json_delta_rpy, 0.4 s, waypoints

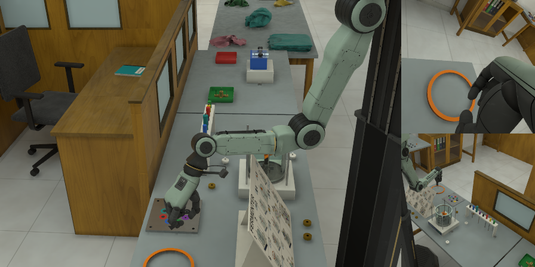R 639 -42 144, -8 -4 -100, 94 34 -9, 11, tips 22 35 129, 24 78 130, 8 53 90, -14 48 79. Base. Camera 1033 1111 1151, -32 -81 -49, -92 38 -3

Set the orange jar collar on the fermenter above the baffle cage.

{"arm": {"position": {"x": 11.6, "y": -6.2, "z": -106.8}, "rotation": {"roll": 0.8, "pitch": 0.3, "yaw": 7.4}, "thumb": {"thumb_x": 0.0, "thumb_y": 0.1, "thumb_z": 0.0}, "index": {"index_x": 0.0, "index_y": 0.1, "index_z": 0.0}, "middle": {"middle_x": 0.0, "middle_y": 0.0, "middle_z": 0.1}, "ring": {"ring_x": 0.0, "ring_y": 0.2, "ring_z": 0.4}}, "base": {"forward": -0.1, "left": 0.0, "turn_left": 0.0}}
